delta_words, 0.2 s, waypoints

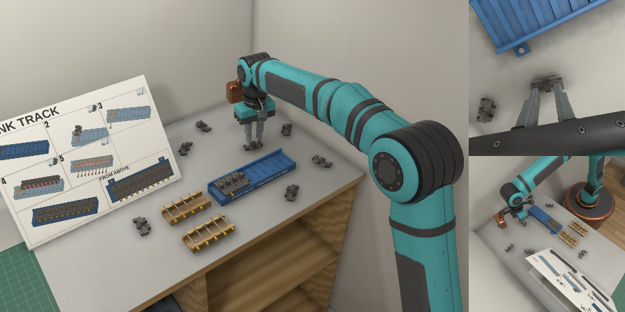R 54 782 1036, 0 100 0, -91 0 -42, 24. Camera 824, 0 64 77, 100 0 0

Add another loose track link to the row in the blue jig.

R down 17 ccw 1
